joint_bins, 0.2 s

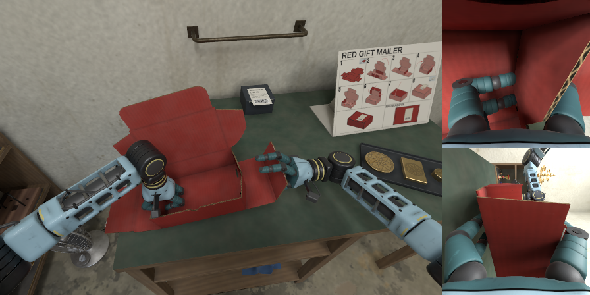R joints 15 46 -29 81 142 -77 -102, 438 -158 115, 1 100 0, 0 0 100, 90, tips 18 -53 130, 19 53 131, -19 52 131, -19 -54 131. L joints 45 29 -63 94 52 -93 -36, 453 109 -6, 0 -1 -100, 1 100 -1, 0, tips 19 6 107, 19 -7 105, -19 -4 106, -19 8 107. Torso joints 654. Base. Camera 127 -13 592, 66 -9 -74, -14 -99 0

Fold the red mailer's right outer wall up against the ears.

128 127 128 128 127 129 128 173 129 128 128 128 128 128 128 128 128 128 128 128 128 128 128 128 128 128 128 0 128 128 128 128 128 128 128 128 128 128 128 128 128 128 128 128
